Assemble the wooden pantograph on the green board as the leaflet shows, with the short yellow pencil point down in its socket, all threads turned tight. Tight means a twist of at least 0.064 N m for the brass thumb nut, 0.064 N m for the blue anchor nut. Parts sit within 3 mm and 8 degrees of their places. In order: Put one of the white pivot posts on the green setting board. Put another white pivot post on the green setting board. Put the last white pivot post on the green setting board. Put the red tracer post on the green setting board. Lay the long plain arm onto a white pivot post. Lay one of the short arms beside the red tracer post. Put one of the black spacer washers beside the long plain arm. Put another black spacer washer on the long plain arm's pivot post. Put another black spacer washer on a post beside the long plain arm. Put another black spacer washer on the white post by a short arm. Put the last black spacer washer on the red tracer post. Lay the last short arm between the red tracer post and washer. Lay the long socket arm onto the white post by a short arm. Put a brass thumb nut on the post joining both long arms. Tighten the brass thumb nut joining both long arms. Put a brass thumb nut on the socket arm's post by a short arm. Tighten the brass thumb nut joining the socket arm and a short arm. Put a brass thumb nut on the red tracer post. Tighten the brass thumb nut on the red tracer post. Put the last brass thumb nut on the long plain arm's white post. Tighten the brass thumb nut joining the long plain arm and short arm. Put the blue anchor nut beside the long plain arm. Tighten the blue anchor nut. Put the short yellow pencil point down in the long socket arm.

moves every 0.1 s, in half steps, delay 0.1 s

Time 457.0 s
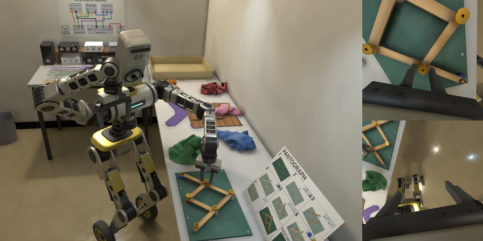C531 R443649491500600500430500429110e380628494 L540740514500600500406500535024e540685586

hold
L500502500
L500506500
L500508500500526500500
L500508500500572500500
L500508500500606500500
L500506500500620500500
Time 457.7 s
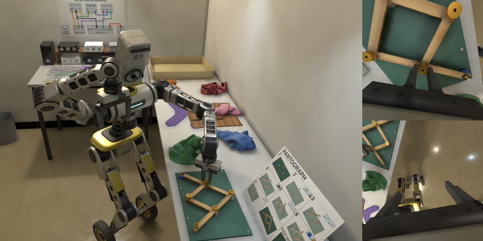C531 R443649491500600500430500429110e380628494 L540740514500600500417500556024e540685586

L500506500500622500500
L500508500500620500500
L500508500500620500500
L500506500500620500500
L500506500500620500500
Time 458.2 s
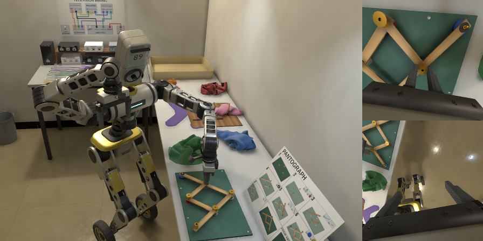C531 R443649491500600500430500429110e380628494 L540740514500600500511500599024e540684586

L500506500500620500500
L500506500500620500500
L500506500500622500500
L500506500500622500500
L500506500500620500500
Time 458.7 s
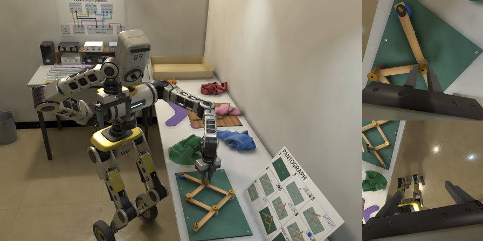C531 R443649491500600500430500429110e380628494 L540740514500600500594500535024e540683586

L500506500502620501500
L502506501502620501500
L501506503500620500500
L501506503500620500500
L500506500500620500500
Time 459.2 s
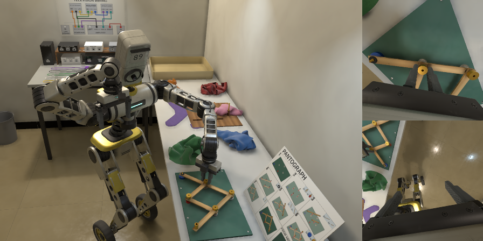C531 R443649491500600500430500429110e380628494 L540740514500600500567500426024e540682586

L500506500502620501500
L500506500500622500500
L500506500500622500500
L500506500500620500500
L500506500502620501500
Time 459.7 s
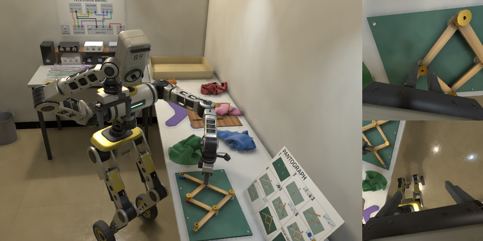C531 R443649491500600500430500429110e380628494 L540740514500600500474500403023e540681586

L500506500502620501500
L500506500500620500500
L499506502500594500500
L501506503500548500500
hold
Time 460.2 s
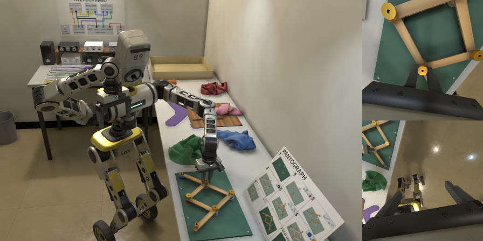C531 R443649491500600500430500429110e380628494 L540740514500600500403500475023e540681586

hold
L500502500503500499511
L500500500503492499500
L500496500500452500500
L500496500500408500500
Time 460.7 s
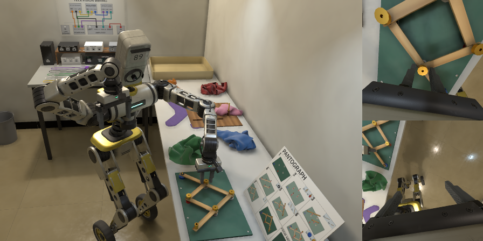C531 R443649491500600500430500429110e380628494 L540741514501600501404501471034e540681586

L500498500500386500500
L500500500500382500500
L500500500500382500500
L500502500500382500500
L500502500500380500500
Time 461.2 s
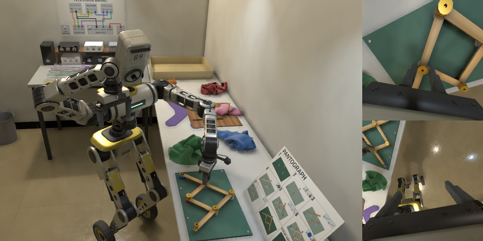C531 R443649491500600500430500429110e380628494 L540740514500600501466501406034e540681586

L500500500500380500500
L500500500500382500500
L500500500500382500500
L500500500500380500500
L500500500501380498500
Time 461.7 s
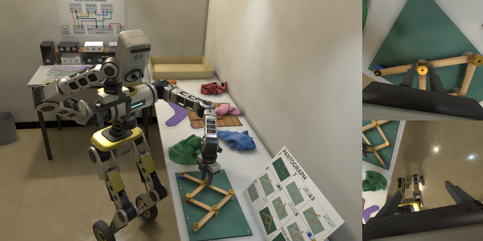C531 R443649491500600500430500429110e380628494 L540740514499600500576501434034e540682586

L500500500501382498500
L500500500500382500500
L500500500500380500500
L500500500500380500500
L500500500500382500500
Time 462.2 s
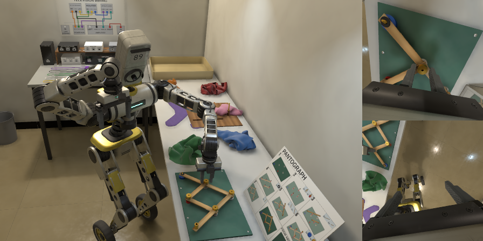C531 R443649491500600500430500429110e380628494 L540740514500600500593500538034e540683586

L500500500500382500500
L500500500500382500500
L500500500501382498500
L500500500500380500500
L498500499500380500500
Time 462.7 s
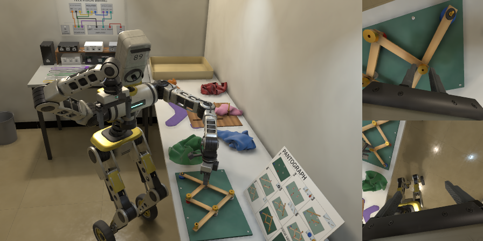C531 R443649491500600500430500429110e380628494 L541740514500600500521500598034e540683586

L500500500500380500500
L500500500500382500500
L500500500500382500500
L502500501500390500500
L500500500500430500500
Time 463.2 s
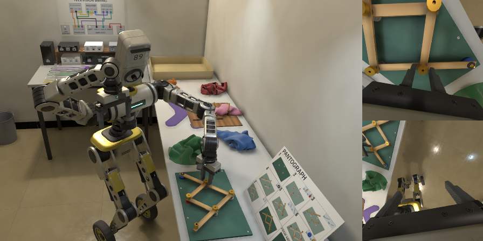C531 R443649491500600500430500429110e380628494 L540740514500600500422501563034e540685586

L499500502500472500500
hold
hold
L501500498500502500467
hold
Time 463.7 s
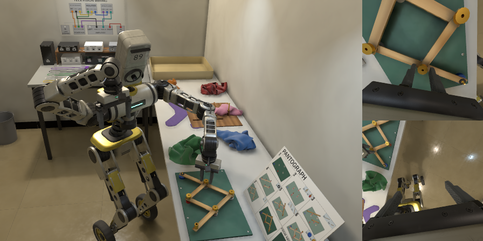C531 R443649491500600500430500429110e380628494 L540740514501600500407501536034e540685586

L500500500
hold
hold
L500504500
L500508500500508500500
L500508500500548500500
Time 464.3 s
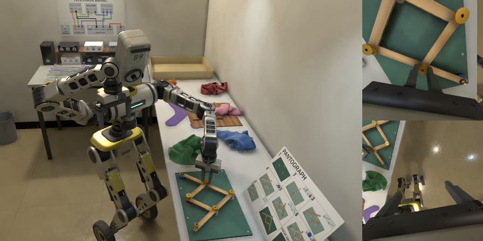C531 R443649491500600500430500429110e380628494 L540740514501600499407501537023e540685586

L500508500502592501500
L500508500502614501500
L500508500500620500500
L500508500500622500500
L500508500500620500500
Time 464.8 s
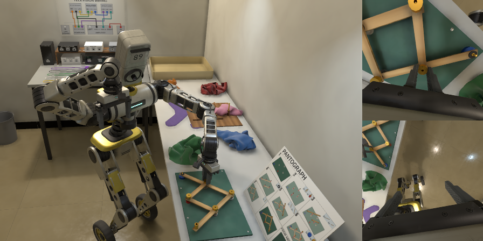C531 R443649491500600500430500429110e380628494 L540740514500600500458500591023e540684586

L500508500500620500500
L502508501500620500500
L502508501500622500500
L500508500498622499500
L501508498498620499500
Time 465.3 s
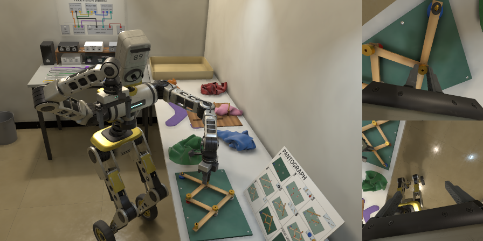C531 R443649491500600500430500429110e380628494 L540740514499600500570500571023e540683586

L501508498500620500500
L500508500500620500500
L500508500500620500500
L500508500500622500500
L500508500500622500500
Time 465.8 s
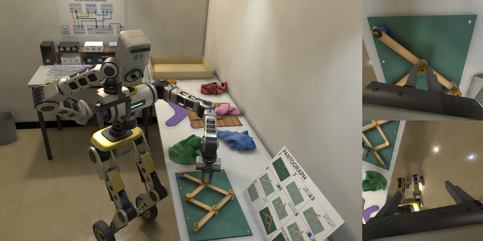C531 R443649491500600500430500429110e380628494 L540740514500600500596500470023e540682586

L500508500500620500500
L500508500500620500500
L500508500500622500500
L500508500500622500500
L500508500500620500500
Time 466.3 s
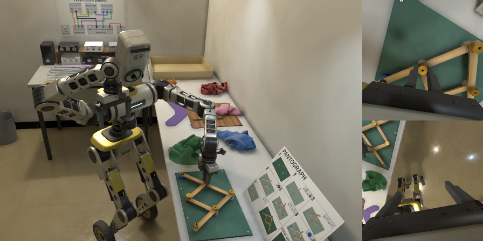C531 R443649491500600500430500429110e380628494 L540740514500600500517500401023e540681586

L500508500500620500500
L500508500502620501500
L500508500502620501500
L500508500500622500500
L500508500500614500500
